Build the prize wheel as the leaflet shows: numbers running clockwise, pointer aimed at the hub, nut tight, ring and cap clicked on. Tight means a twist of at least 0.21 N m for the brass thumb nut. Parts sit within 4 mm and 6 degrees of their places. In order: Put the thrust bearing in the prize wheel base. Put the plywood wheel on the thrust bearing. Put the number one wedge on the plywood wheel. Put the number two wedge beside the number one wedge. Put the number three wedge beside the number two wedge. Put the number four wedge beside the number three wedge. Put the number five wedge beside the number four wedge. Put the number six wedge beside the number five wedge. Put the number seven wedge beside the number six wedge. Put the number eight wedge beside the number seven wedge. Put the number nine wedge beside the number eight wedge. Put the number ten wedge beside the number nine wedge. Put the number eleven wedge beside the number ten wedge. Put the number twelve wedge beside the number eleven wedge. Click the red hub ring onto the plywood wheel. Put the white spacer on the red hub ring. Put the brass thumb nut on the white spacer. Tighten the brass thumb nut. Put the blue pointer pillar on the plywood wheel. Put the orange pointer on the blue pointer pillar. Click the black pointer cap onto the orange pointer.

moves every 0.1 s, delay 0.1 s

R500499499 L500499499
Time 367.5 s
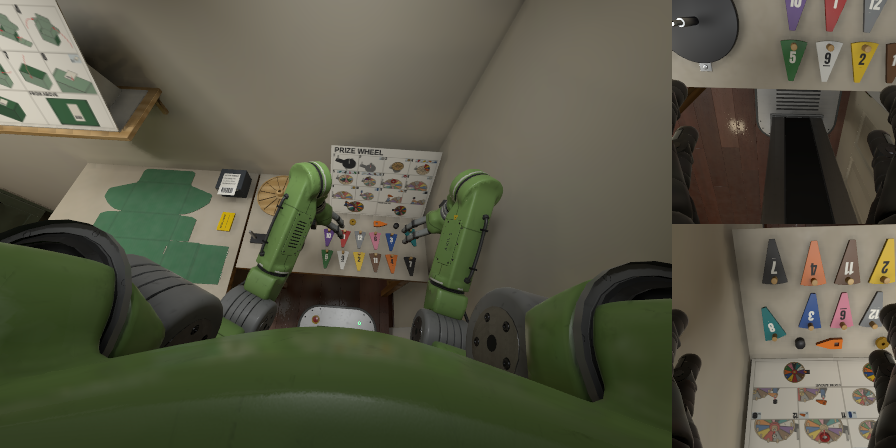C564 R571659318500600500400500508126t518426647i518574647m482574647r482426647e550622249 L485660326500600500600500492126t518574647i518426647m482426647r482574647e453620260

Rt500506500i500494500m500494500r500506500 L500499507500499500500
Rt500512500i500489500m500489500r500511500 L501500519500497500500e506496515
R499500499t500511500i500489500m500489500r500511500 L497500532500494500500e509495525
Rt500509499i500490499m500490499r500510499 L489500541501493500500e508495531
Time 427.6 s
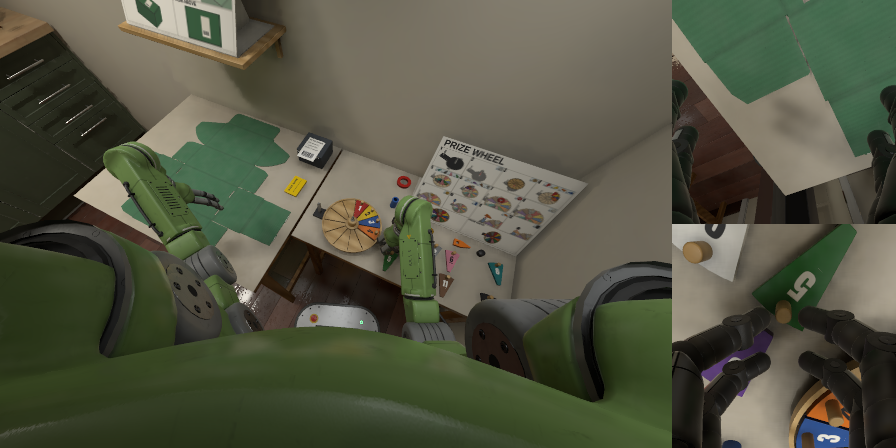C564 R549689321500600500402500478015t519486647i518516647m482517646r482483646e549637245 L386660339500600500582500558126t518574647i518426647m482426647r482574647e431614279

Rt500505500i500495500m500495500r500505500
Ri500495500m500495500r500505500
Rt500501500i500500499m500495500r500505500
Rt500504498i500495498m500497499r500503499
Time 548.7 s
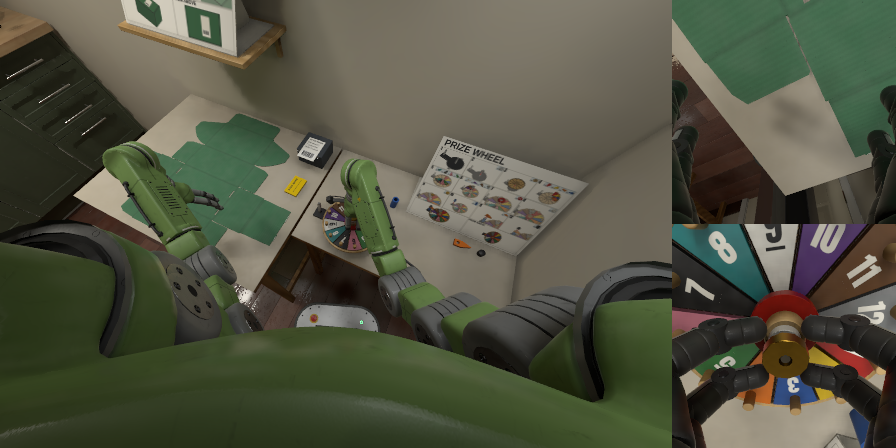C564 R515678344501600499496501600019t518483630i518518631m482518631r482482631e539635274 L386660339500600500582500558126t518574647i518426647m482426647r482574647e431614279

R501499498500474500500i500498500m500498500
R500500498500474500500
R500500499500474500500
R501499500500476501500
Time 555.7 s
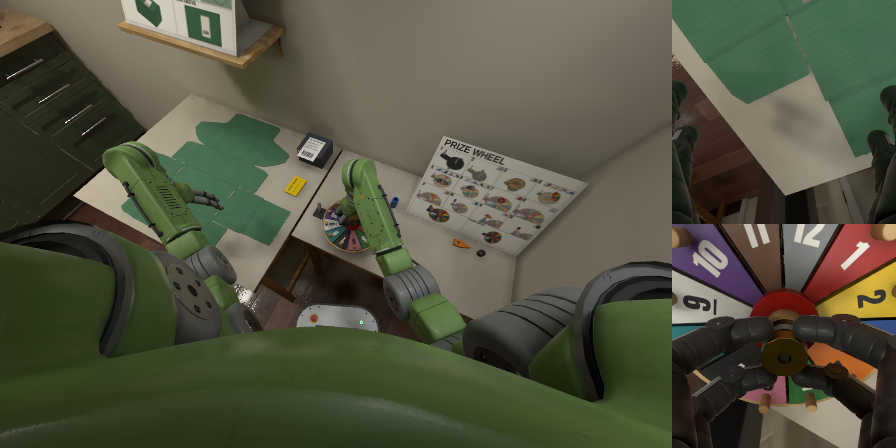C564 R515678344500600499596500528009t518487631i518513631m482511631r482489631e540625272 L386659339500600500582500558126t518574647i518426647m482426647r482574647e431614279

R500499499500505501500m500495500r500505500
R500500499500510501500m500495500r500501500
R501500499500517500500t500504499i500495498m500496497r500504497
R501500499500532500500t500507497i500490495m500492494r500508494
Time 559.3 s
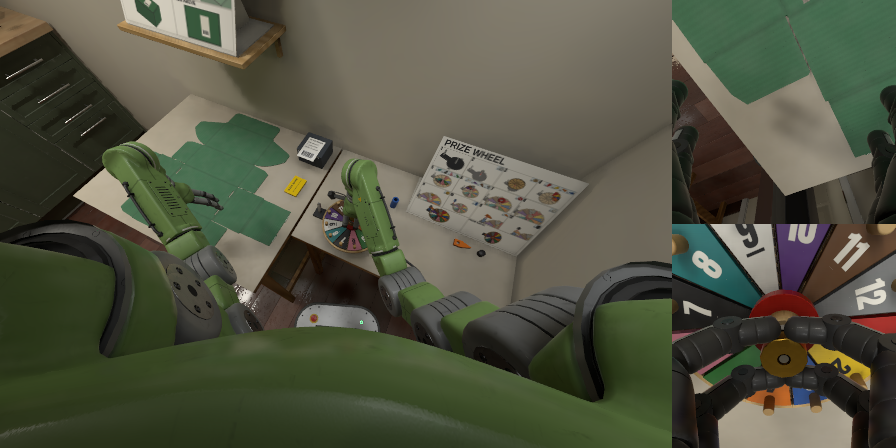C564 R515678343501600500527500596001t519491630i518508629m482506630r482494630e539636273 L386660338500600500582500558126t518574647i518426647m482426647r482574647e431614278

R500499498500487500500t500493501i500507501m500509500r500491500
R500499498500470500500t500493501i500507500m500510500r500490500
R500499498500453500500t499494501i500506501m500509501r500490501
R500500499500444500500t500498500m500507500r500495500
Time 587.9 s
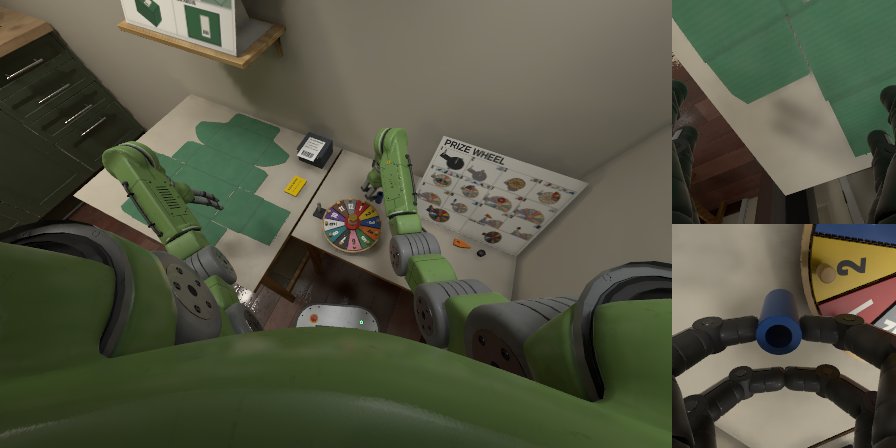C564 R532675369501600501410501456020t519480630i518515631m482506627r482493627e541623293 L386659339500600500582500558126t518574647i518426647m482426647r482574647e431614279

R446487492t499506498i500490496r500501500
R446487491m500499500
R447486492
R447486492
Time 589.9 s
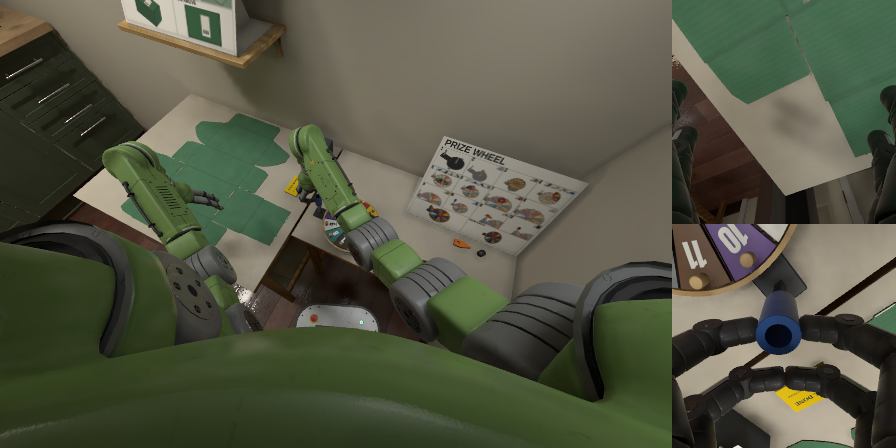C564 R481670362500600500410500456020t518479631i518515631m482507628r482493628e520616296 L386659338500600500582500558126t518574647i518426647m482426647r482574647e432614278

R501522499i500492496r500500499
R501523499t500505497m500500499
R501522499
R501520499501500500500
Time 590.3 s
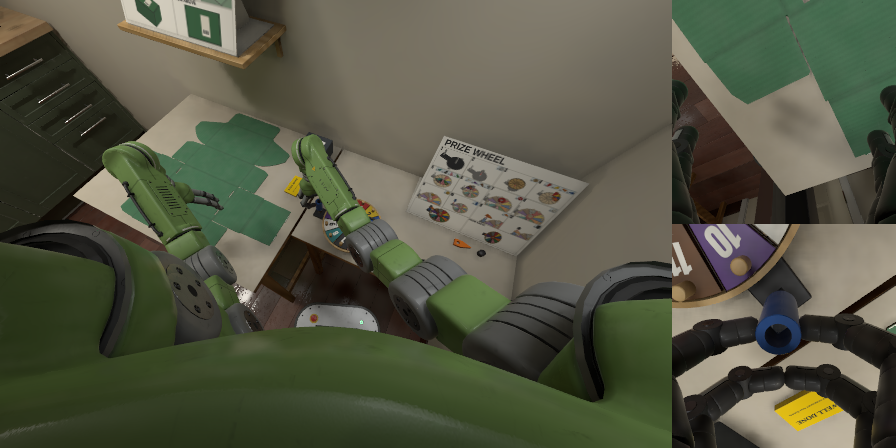C564 R481680362500600500410500456020t518479631i518515631m482507628r482493628e520618296 L386659338500600500582500558126t518574647i518426647m482426647r482574647e432614278

R501516499t501506497i500491496m500499500r500501500
R501509499t501507497i500490495m500497499r500502499
Rr500503499
hold
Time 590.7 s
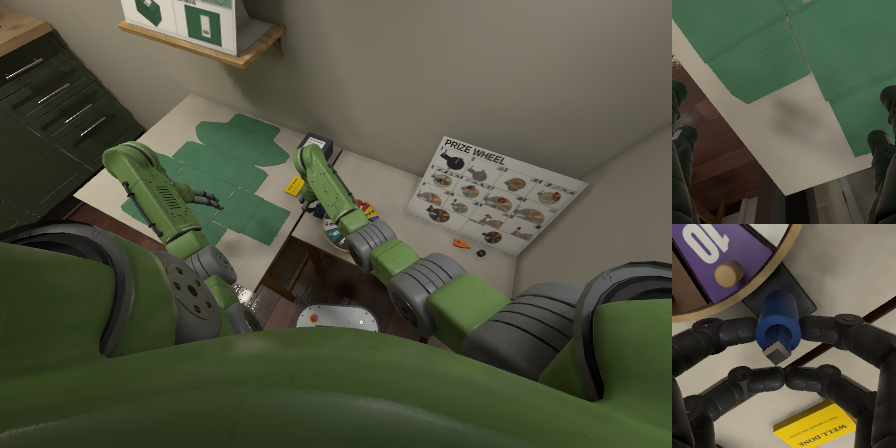C564 R481686362501600500410501456020t519479631i518515631m482507628r482493628e520618296 L386659338500600500582500558126t518574647i518426647m482426647r482574647e432614278

Rr500502499
Rt500505498i500492497m500499500
R501500499t500502499i500497499r500501500
Rt500499500i500501500m500501500r500499500
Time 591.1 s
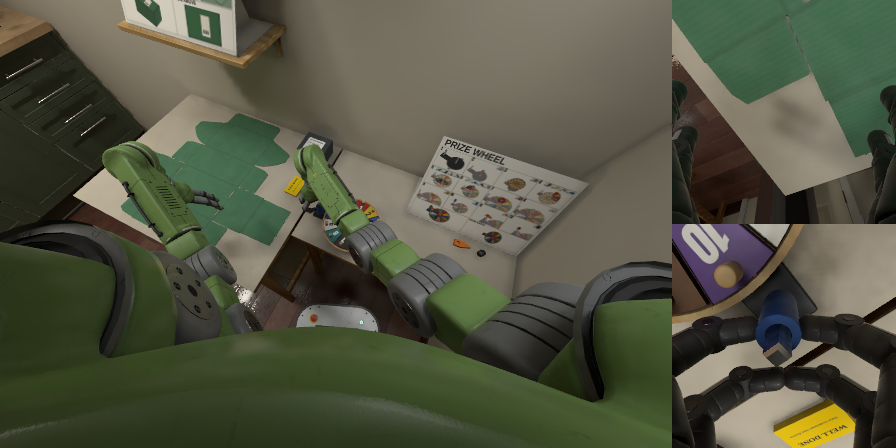C564 R481686362500600500410501455021t519479631i518516632m482507628r482493628e520618295 L386659338500600500582500558126t518574647i518426647m482426647r482574647e432614278

Rt500499500r500498500
Rt500498500i500502500m500502500r500498500
Rt500498500i500502500m500503500r500497500
Rt500495500i500506499m500508500r500492500
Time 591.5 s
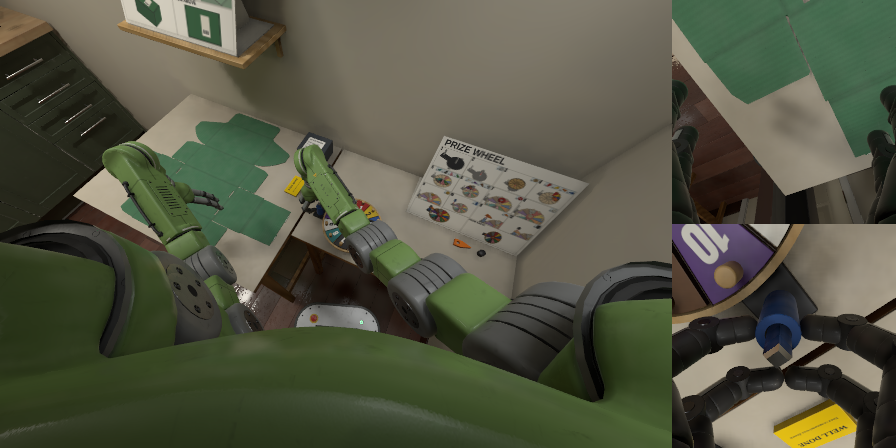C564 R481686362500600500410501455025t519477631i518518632m482509628r482491628e520618295 L386659339500600500582500558126t518574647i518426647m482426647r482574647e432614278

R500492499t500492501i500510499m500517502r500484502
R500484499t500494499i500510499m500517502r500484502
R501478498t499498499i500506500r500488502
R501478498t499501499m500506501
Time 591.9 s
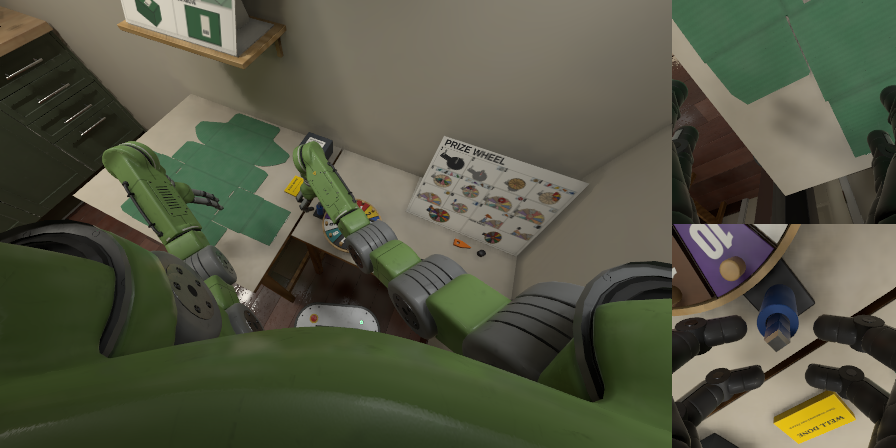C564 R481681362500600501410501455042t519470631i518528631m482525630r482475630e520618295 L386659338500600500582500558126t518574647i518426647m482426647r482574647e432614278

R501484499m500503501r500497501
Rt500501500
hold
hold
Rr500499500
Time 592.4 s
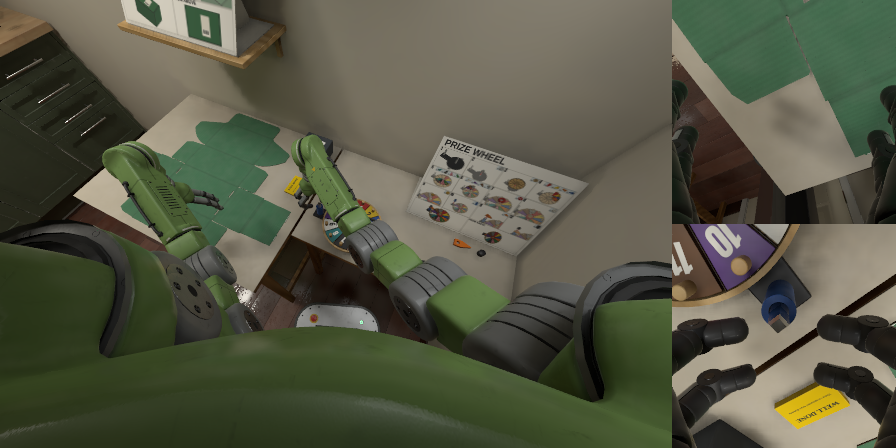C564 R481677362500600500410501455041t518471630i518528631m482528631r482472631e520618295 L386659338500600500582500558126t518574647i518426647m482426647r482574647e432614278

Rt500495506i500506506m500506506r500494506
Rt500484513i500520514m500520514r500480514
Rt500468516i500535516m500535516r500465516
Rt500466510i500537509m500537509r500463509
Rt500475503
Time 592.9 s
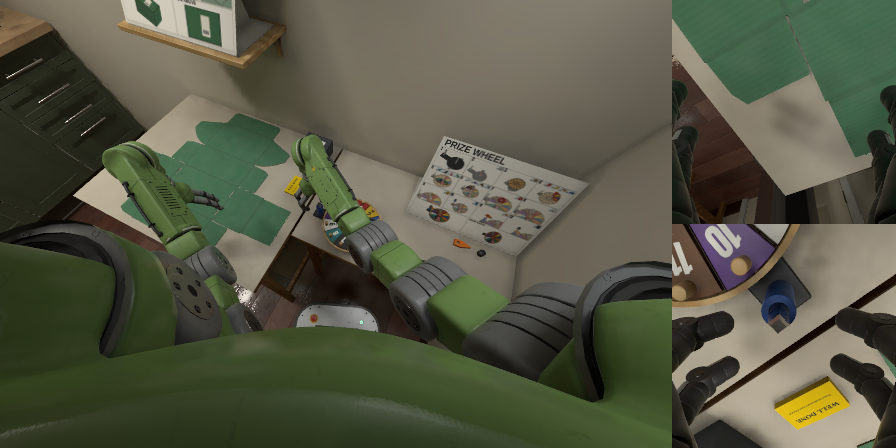C564 R481677362500600500410501455095t518446647i518557647m482557647r482443647e520618295 L386659339500600500582500558126t518574647i518426647m482426647r482574647e432614278

Rt500486499i500511499m500511499r500489499
Ri500503499
hold
R501497499t500505500i500497500m500497500r500503500
R503487498500499500500t500511500i500492500m500491500r500509500
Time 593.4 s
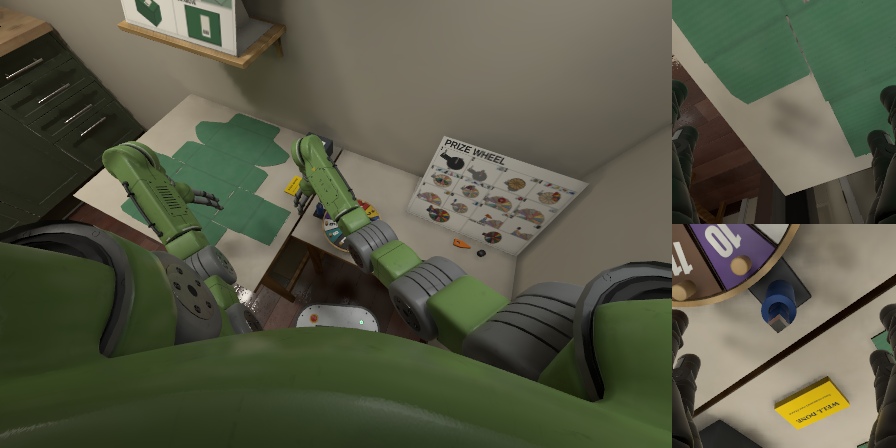C564 R481677362500600500410501455126t518426647i518574647m482574647r482426647e520618295 L386659338500600500582500558126t518574647i518426647m482426647r482574647e432614278

R508476497500498500500t500512500i500488500m500489500r500512500
R522472494500496500500t500509499i500489499m500489499r500511499
R537476490500494500500t500506499i500489499m500490499r500511499
R548487486499493500500t500505500i500489500m500489500r500511500
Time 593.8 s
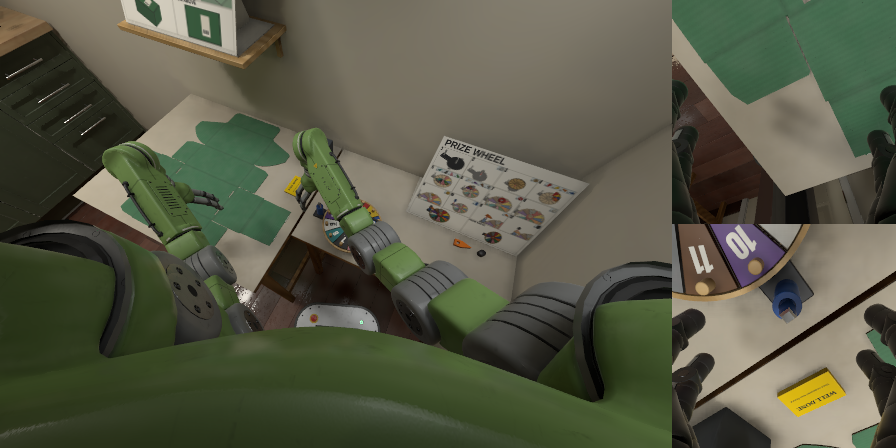C564 R487668361500600501412501452103t518440647i518560647m482560647r482440647e525619292 L386659338500600500582500558126t518574647i518426647m482426647r482574647e432614278

R553496485499492499500t500505500i500487500m500488500r500512500
R554502486499492499500t500506500i500487500m500488500r500513500
R554504486499493499500t500507500i500488500m500488500r500512500
R553505485499493499500t500508500i500488500m500488500r500512500
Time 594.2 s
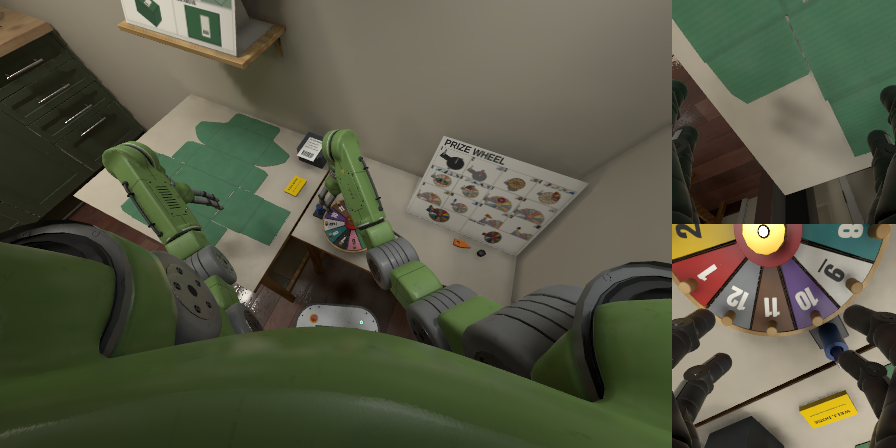C564 R508666355500600501418500443081t518447647i518545646m482546647r482455646e535625284 L386659339500600500582500558126t518574647i518426647m482426647r482574647e431614279

R554505485500492499500t500509500i500488500m500488500r500512500
R554505485500492499500t500509500i500489500m500488500r500511500
R554505485499492499500t500509500i500495500m500495500r500505500
R554504485499493499500t500511500i500496500m500495500r500504500
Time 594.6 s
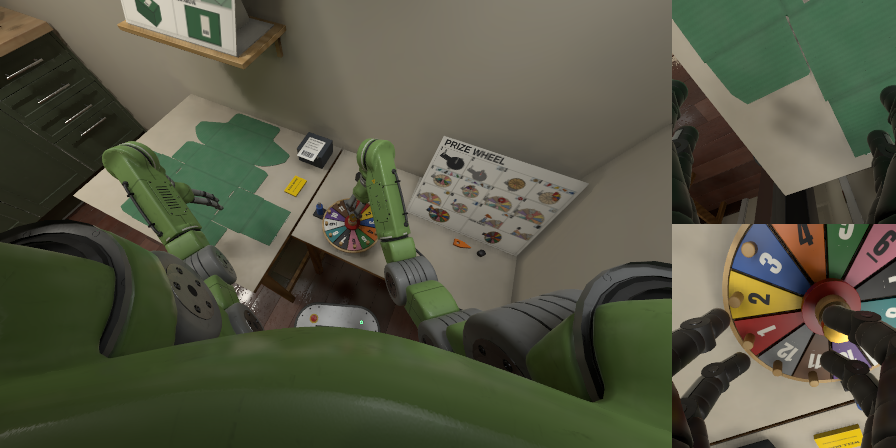C564 R529668350500600501425501434057t518459647i518531647m482532647r482468647e544628275 L386659339500600500582500558126t518574647i518426647m482426647r482574647e431614279

R554504486500493500500t500512500
R553505486500492500500t500502500i500493499m500493499r500507499
R553505485500492499500t500501500i500499500m500499500r500501500
R553504485500493499500t500502500i500498500m500498500r500502500
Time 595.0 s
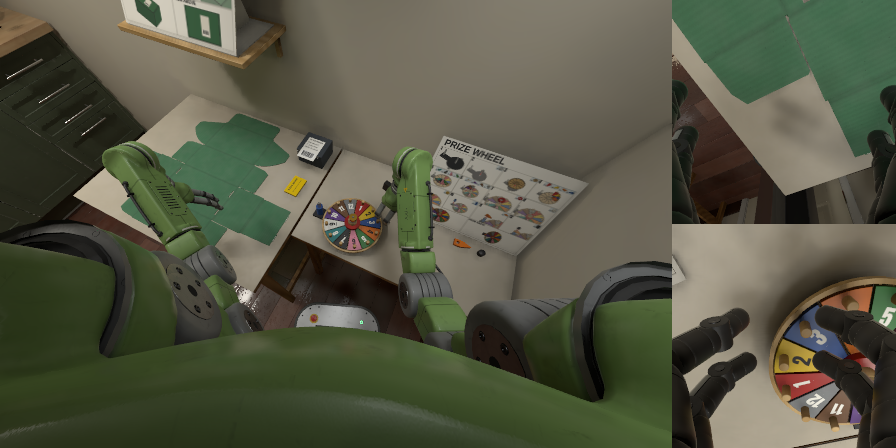C564 R551670344499600501433500426043t518468647i518527646m482527646r482473646e550629269 L385659339500600500582500558126t518574647i518426647m482426647r482574647e431614279

R553504485500493499500t500508499i500494499m500494499r500506499
R553505486499492499500t500501500i500501500m500501500r500499500
R553505486499492499500t500501500
R553504486500493499500t500499501
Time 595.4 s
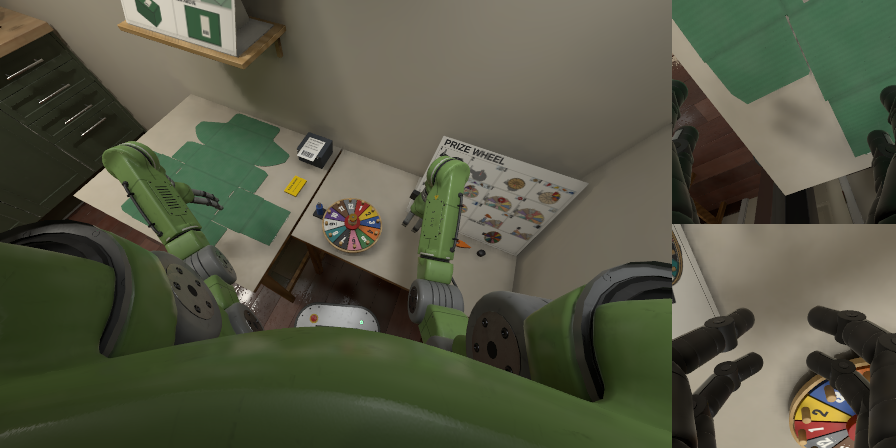C564 R573672338499600500441500419037t518472646i518525646m482525646r482475646e555629266 L385659339500600500582500558126t518574647i518426647m482426647r482574647e431614279

R553504485500493499500
R552505485500493499500
R552507486500492499500
R549513486500492499500i500501500
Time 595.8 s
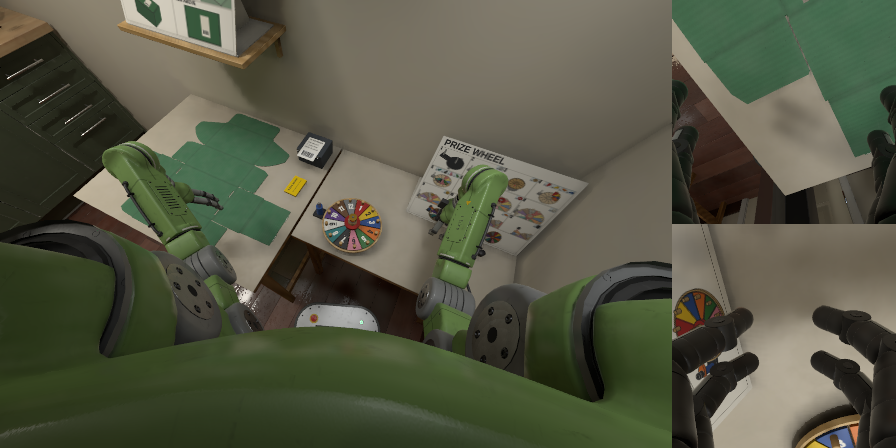C564 R594675332499600500450500414040t518472647i518528646m482528646r482472646e561628266 L385659339500600500582500558126t518574647i518426647m482426647r482574647e431614279

R543519488500493499500t500500499
R528524492500495499500
R513524496500497499500
R503515499
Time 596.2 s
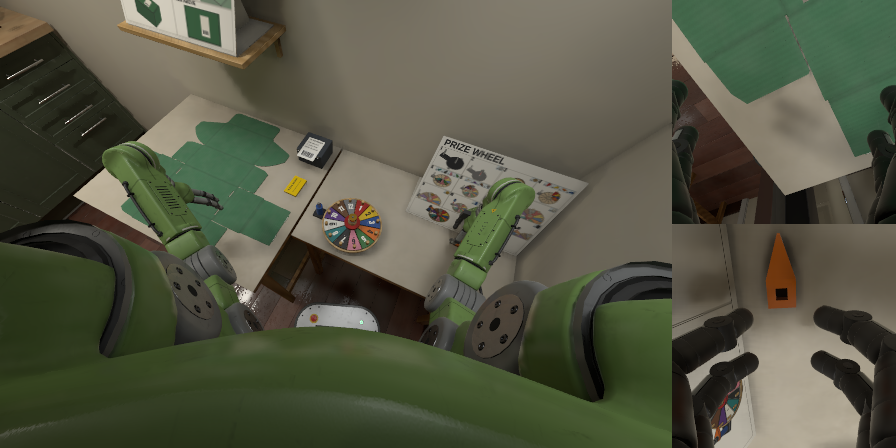C564 R609682328499600500457499410040t518472646i518528646m482528646r482472646e564629267 L385659339500600500582500558126t518574647i518426647m482426647r482574647e431614279

R500505499
R499500499501500499500
hold
hold
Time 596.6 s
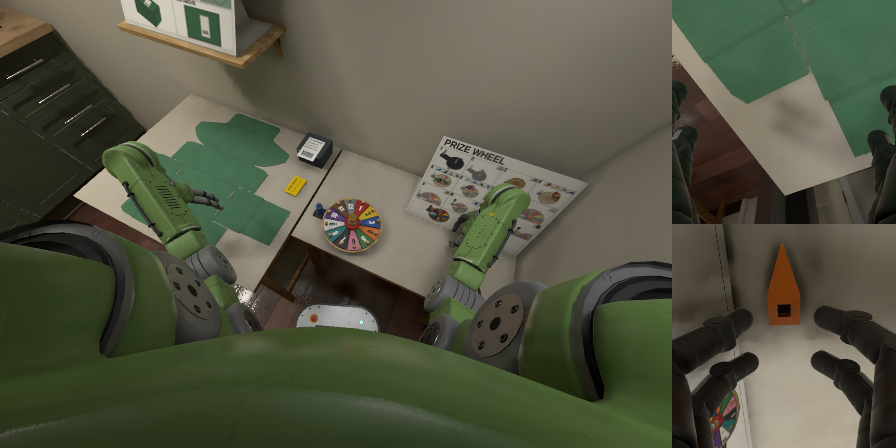C564 R610686328500600500458500409041t518472646i518528646m482528646r482472646e564630266 L385659339500600500582500558126t518574647i518426647m482426647r482574647e431614279

R500508500t500502500i500498500m500498500r500502500
R499515499t500501500
R499517499t500505499i500492498m500492498r500508498
R500514499t500503500i500497500m500497500r500503500
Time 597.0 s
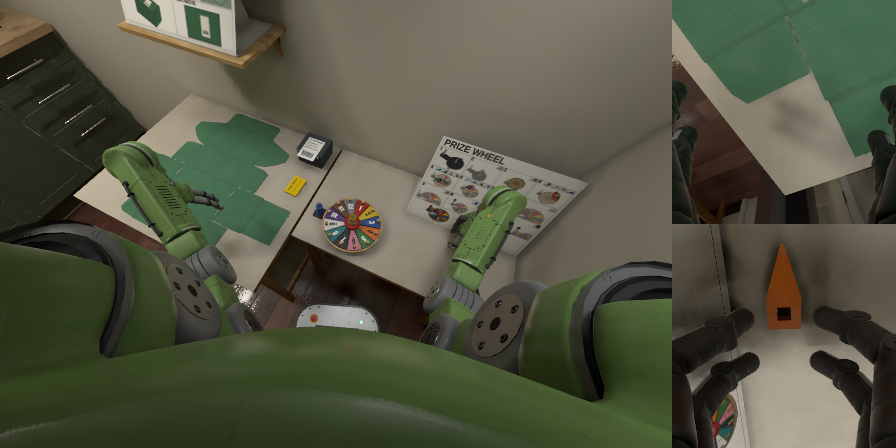C564 R609690328500600500458500409038t518473646i518527646m482526646r482474646e564631266 L385659339500600500582500558126t518574647i518426647m482426647r482574647e431614279

R500508499t500503500i500496500m500496500r500504500
Rt500500501i500501501m500501501r500499501
Rt500502500i500497500m500496500r500503500
Rt500500501i500501501m500502501r500498501
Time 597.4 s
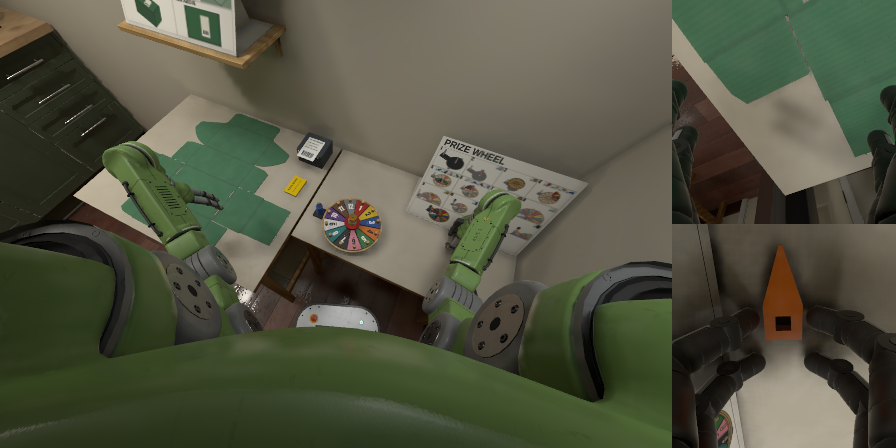C564 R609692328500600500458500409031t518476646i518523646m482523646r482478646e564632266 L385659339500600500582500558126t518574647i518426647m482426647r482574647e431614279

Rt500502501i500499501m500499501r500501501
Rt500504500i500496500m500496500r500504500
R500502499t500506500i500496500m500496500
Rt500506500i500495500m500495500r500505500
Rt500501500i500500501m500496500r500504500
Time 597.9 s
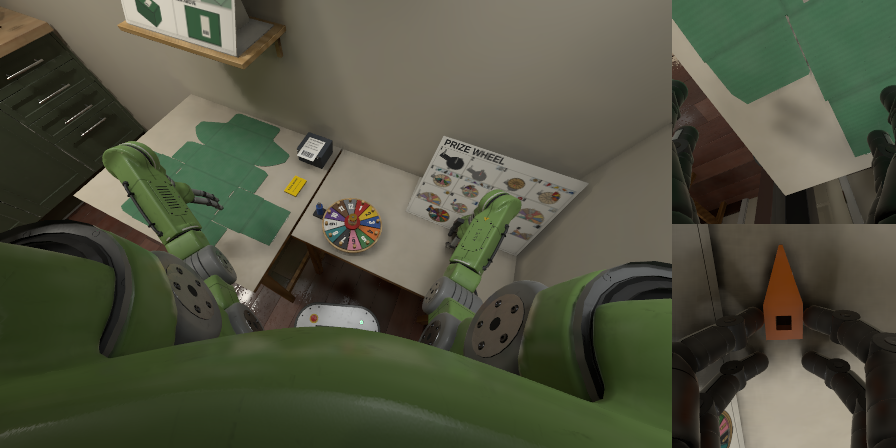C564 R609692328500600500458500409024t518480647i518521646m482520646r482481646e564632266 L386659339500600500582500558126t518574647i518426647m482426647r482574647e431614279

Rm500496500r500504500
Rt500505499i500495499m500497499r500503499
Rt500509497i500490497m500492497r500508497
Rt500513496i500484495m500488495r500512495
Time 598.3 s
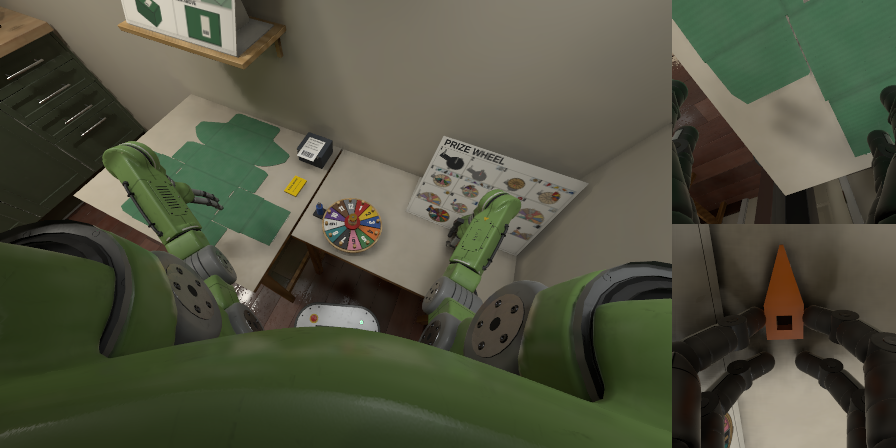C564 R609692328501600500458500409023t518482647i518521647m482515646r482486646e564632266 L386659339500600500582500558126t518574647i518426647m482426647r482574647e431614279

Ri500483494
Rt500512496m500493497r500507497
hold
R500501499
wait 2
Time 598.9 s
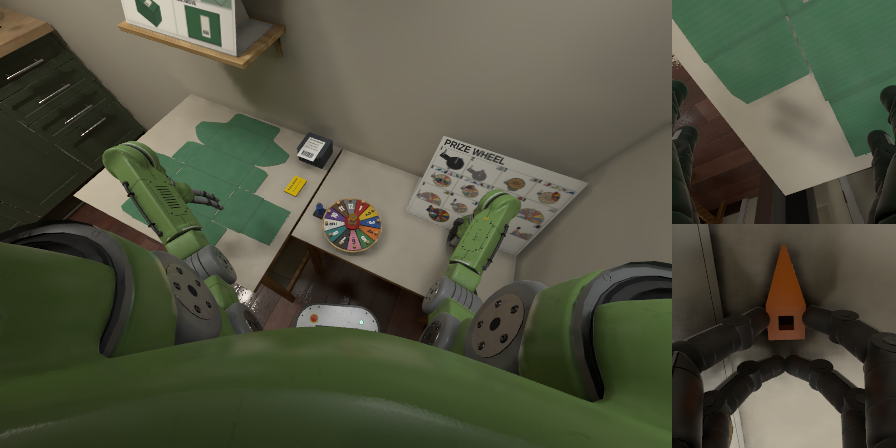C564 R609692328501600500458500409021t518484647i518520646m482507643r482494643e564632266 L385659339500600500582500558126t518574647i518426647m482426647r482574647e431614279

R493491501
R483482503
R468479507
R454482510
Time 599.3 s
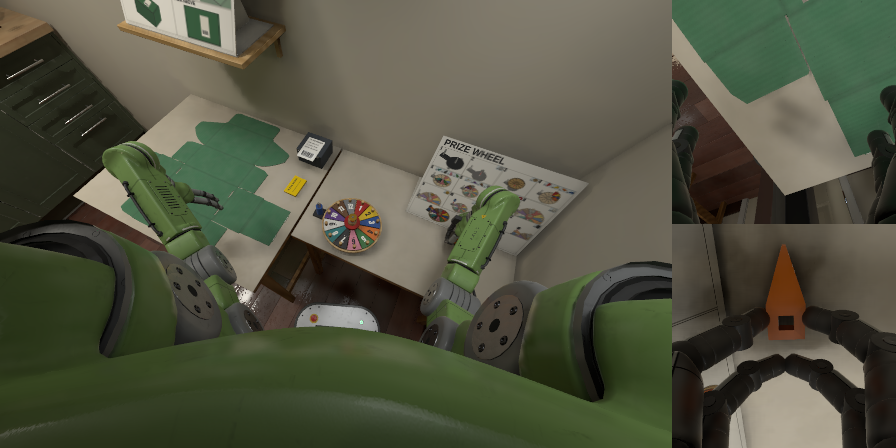C564 R602687330501600500458501409021t518483647i518520646m482507643r482494643e561631264 L385659339500600500582500558126t518574647i518426647m482426647r482574647e431614279

R447485512
R445487513
R445488513
R446489513
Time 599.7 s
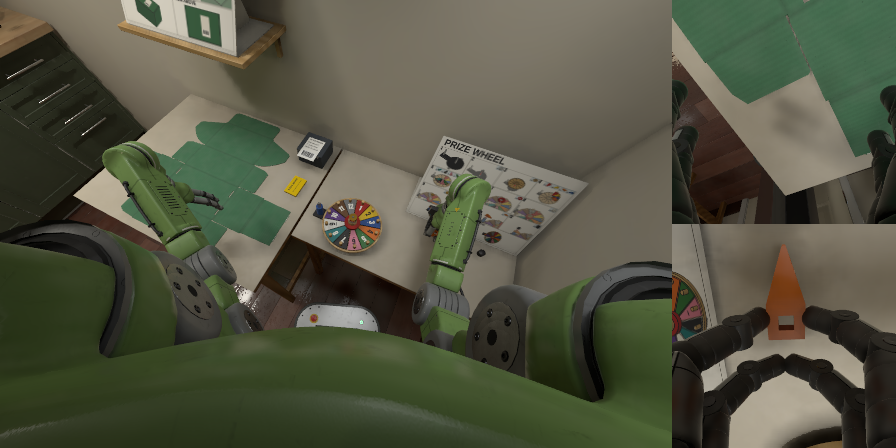C564 R583682335501600501459501409021t518483647i518520646m482507643r482494643e557631263 L386659339500600500582500558126t518574647i518426647m482426647r482574647e431614279

R446488513500501501500
R445488513
R445488513
R446488513
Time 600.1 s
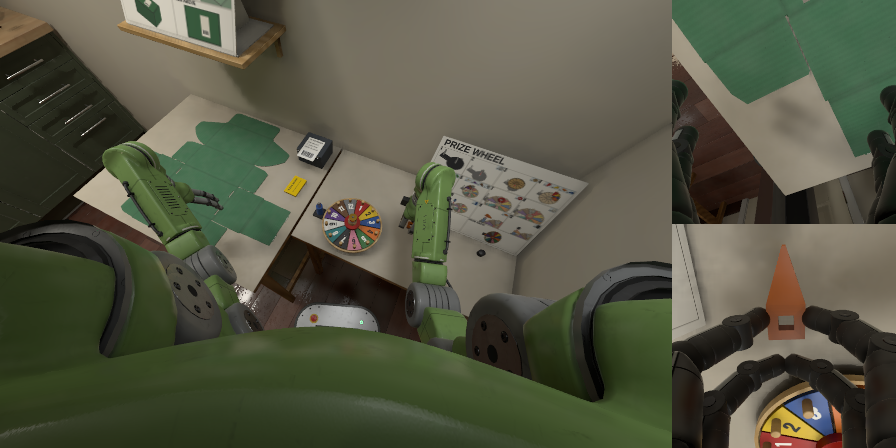C564 R558677341501600500458501409021t518483647i518520646m482507643r482494643e551630266 L385659339500600500582500558126t518574647i518426647m482426647r482574647e431614279

R446487513
R446487513
R446488513
R446488513
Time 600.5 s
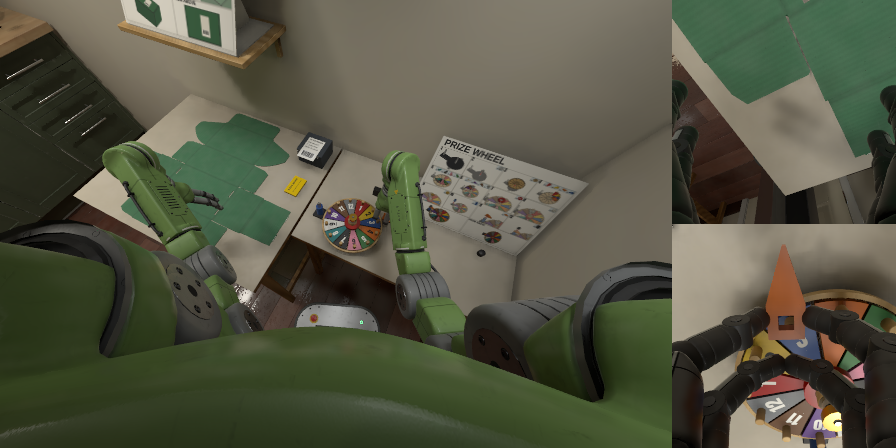C564 R538672346501600500458501409021t518483647i518520646m482507643r482494643e547629271 L386659339500600500582500558126t518574647i518426647m482426647r482574647e431614279

R446487512500501501500
R446487512
R446487513
R446487513
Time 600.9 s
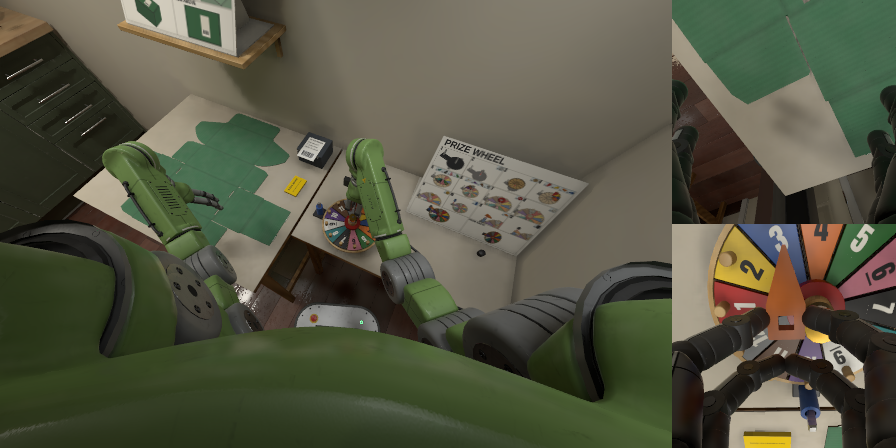C564 R512667352501600500457500410021t518483647i518520646m482507643r482494643e537624282 L386659339500600500582500558126t518574647i518426647m482426647r482574647e431614279

R446487513
R447489512
R448495512
R452503511
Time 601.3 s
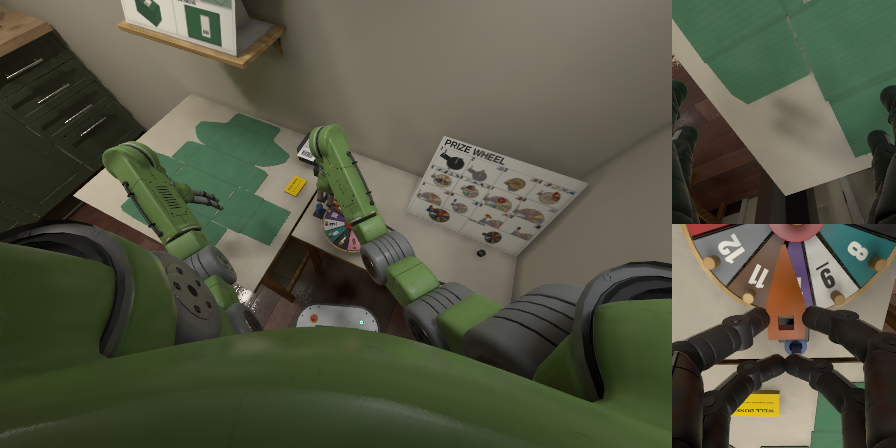C564 R490663358501600499457500410021t518483647i518520646m482507643r482494643e525617292 L386659339500600500582500558126t518574647i518426647m482426647r482574647e432614279

R467514508501501501500
R484520503
R497515500
hold
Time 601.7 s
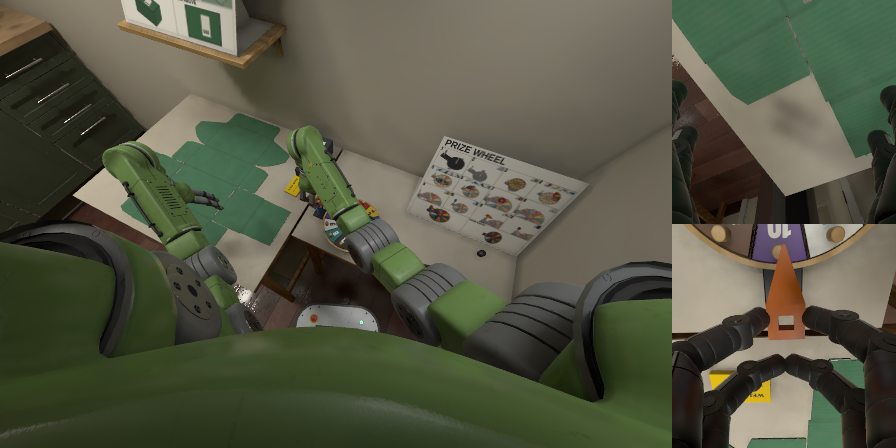C564 R481670360501600500456500410021t518484647i518520646m482507643r482494643e520616294 L386659338500600500582500558126t518574647i518426647m482426647r482574647e432614278

R502500499
hold
R501500500
R501502501
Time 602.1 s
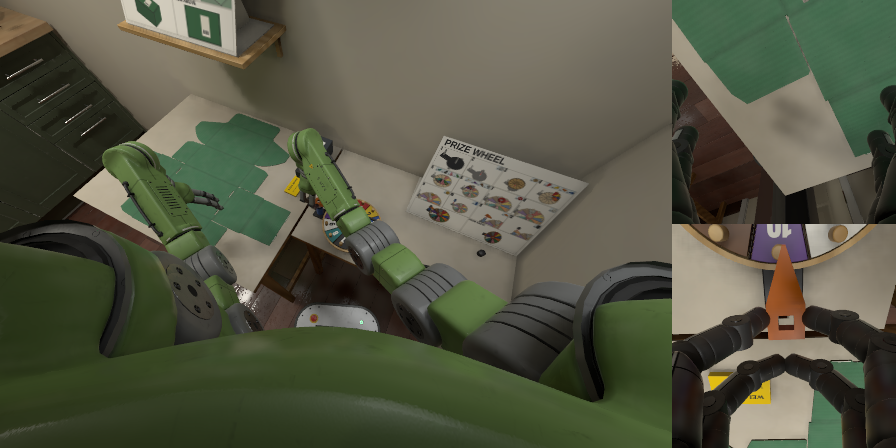C564 R481670360501600500456500410021t518484647i518520646m482507643r482494643e520616294 L386659339500600500582500558126t518574647i518426647m482426647r482574647e432614279

R502504501499501500500
R502506499
R501506499
R501508499
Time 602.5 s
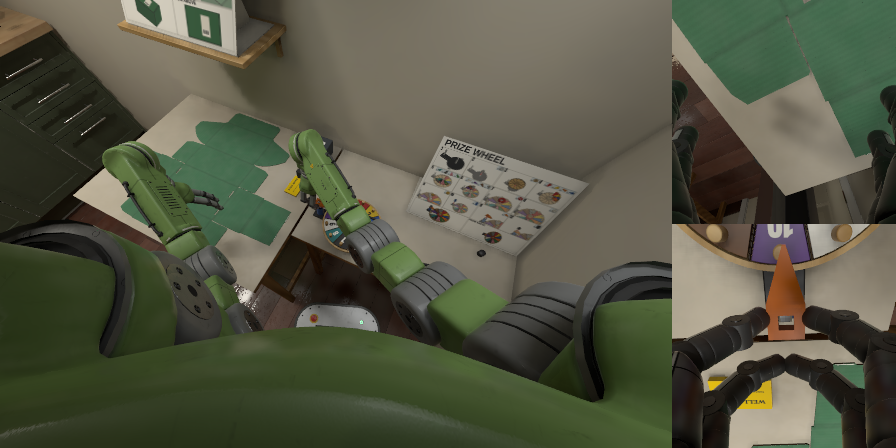C564 R481672361501600499455499411021t518484647i518520646m482507643r482494643e520616295 L386659338500600500582500558126t518574647i518426647m482426647r482574647e432614278

R501509499
R501511498
R500510499
R501507499
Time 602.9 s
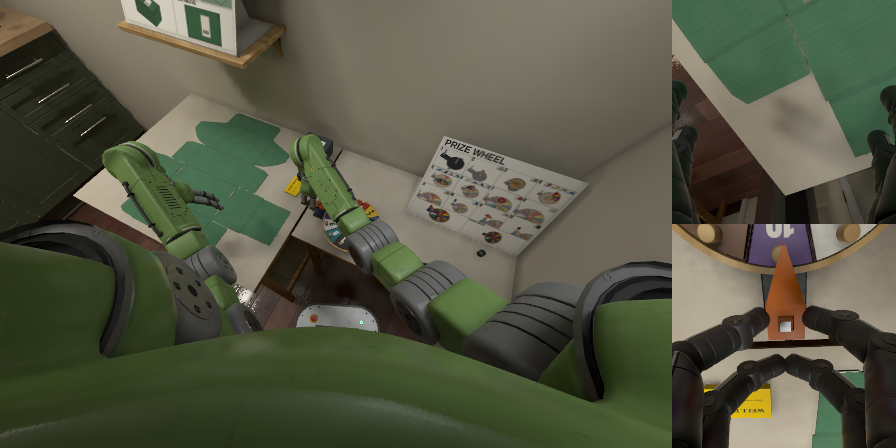C564 R481676361501600499455500411021t518483647i518520646m482507643r482494643e520617295 L386659338500600500582500558126t518574647i518426647m482426647r482574647e432614278

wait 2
R501501499t500508497i500487496m500497499r500503499
Rt500503499i500495499m500499500r500501500
Rt500499500i500501500m500501500r500499500
Rt500499500i500501500m500501500r500499500
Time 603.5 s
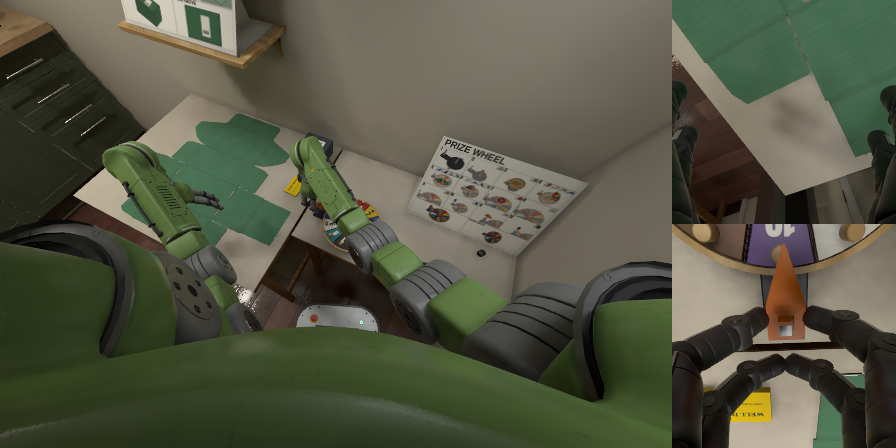C564 R481678361501600499455500411023t518483647i518521647m482507643r482493643e520617295 L386659339500600500582500558126t518574647i518426647m482426647r482574647e432614279

Rt500498500i500502500m500502500r500498500
Rt500498500i500502500m500503500r500497500
Rt500494500i500505500m500508501r500491501
Rt500491500i500509500m500515503r500484503
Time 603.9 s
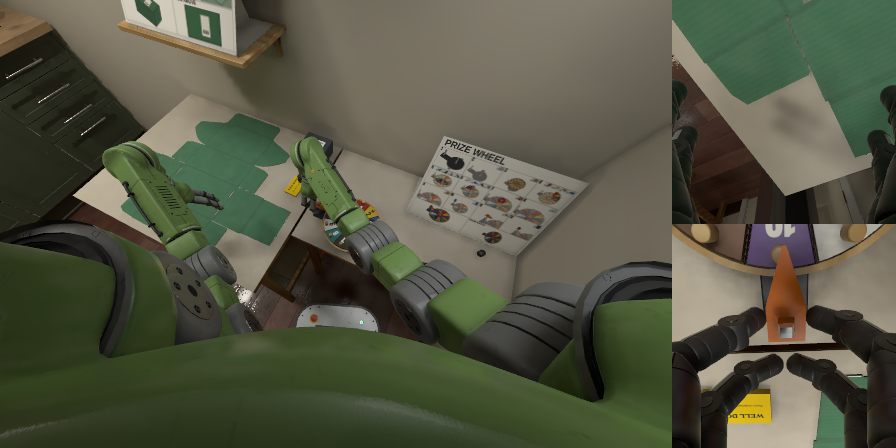C564 R481678361501600499455499411027t518480647i518523647m482510643r482491643e520617295 L386659338500600500582500558126t518574647i518426647m482426647r482574647e432614278

Ri500506500m500515503r500485503
R503490498i500502500m500511502r500489502
R505477498i500498500m500506501r500494501
R518472494500499500500
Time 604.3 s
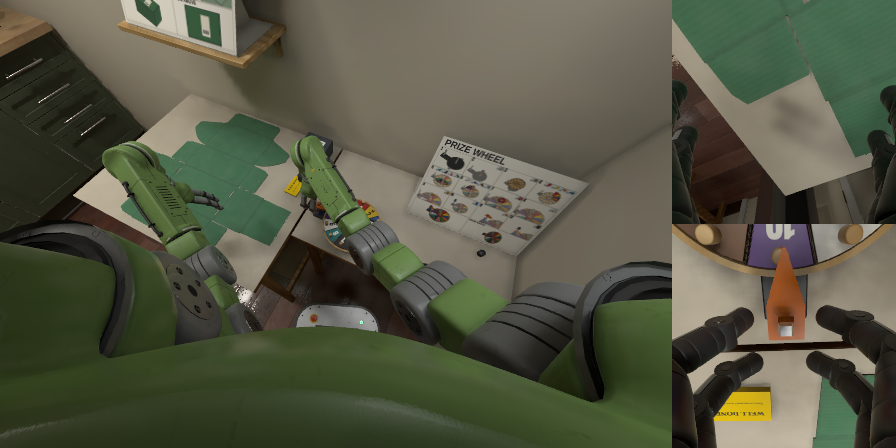C564 R482674360501600499455500411041t518472647i518529647m482526646r482474646e521617294 L386659338500600500582500558126t518574647i518426647m482426647r482574647e432614278

R535475489
R548485485m500501500r500499500
R553494484500499500500m500501500r500499500
R555502484
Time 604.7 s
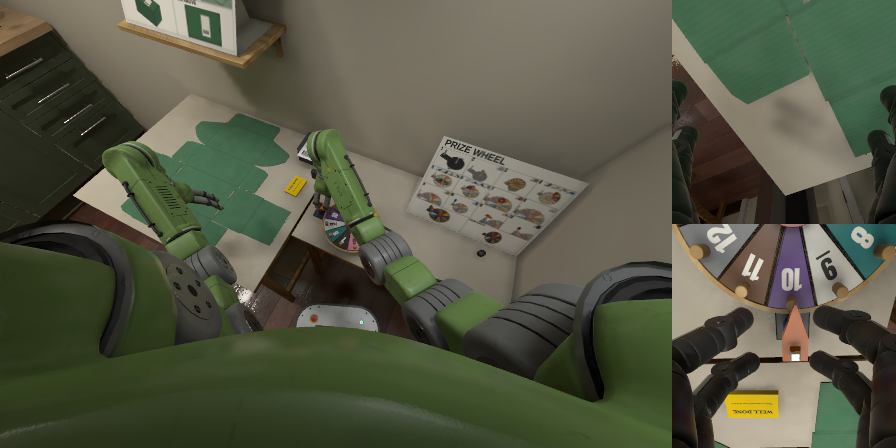C564 R498667356500600500456500410040t518472647i518528647m482527646r482473646e530622287 L386659339500600500582500558126t518574647i518426647m482426647r482574647e432614279

R555505484499499499500
R555505484
R556505484499499499500
R556505483
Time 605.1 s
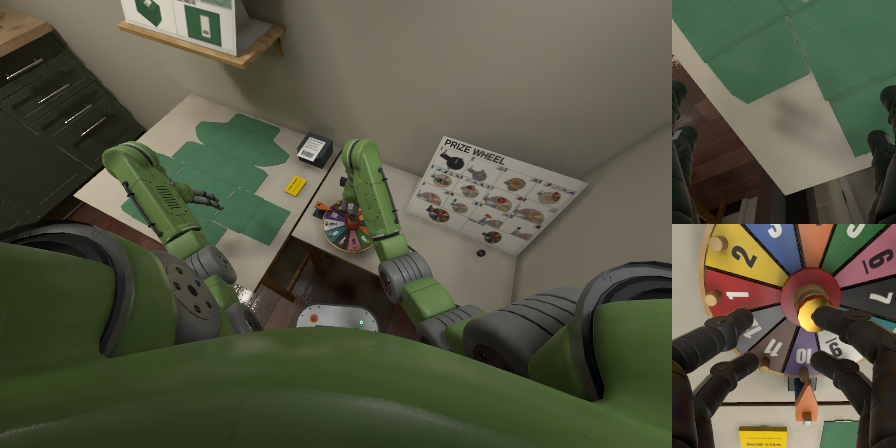C564 R518669350500600500457500410040t518472647i518528647m482528646r482472646e538625280 L386659339500600500582500558126t518574647i518426647m482426647r482574647e431614279

R556505483500499499500
R555505483
R555506484499499500500
R555506484499499500500
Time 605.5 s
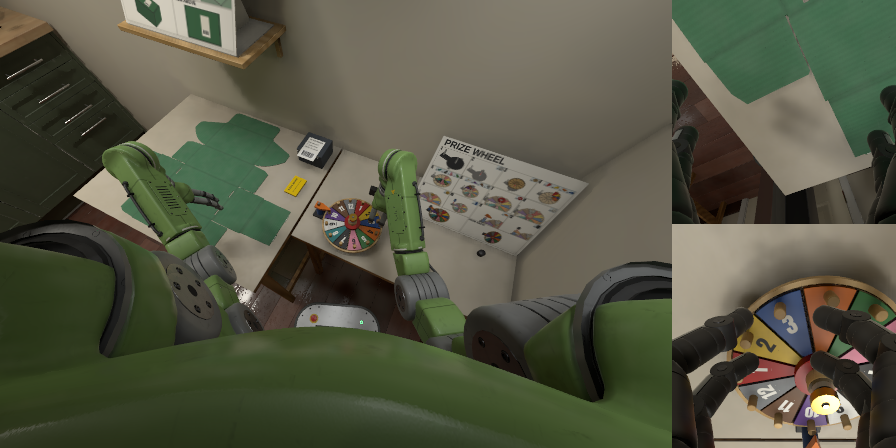C564 R543671343500600500459500409040t518472647i518528647m482528646r482472646e548629269 L385659339500600500582500558126t518574647i518426647m482426647r482574647e431614279

R556505484
R555505483500499499500
R555505483
R555505484500499499500
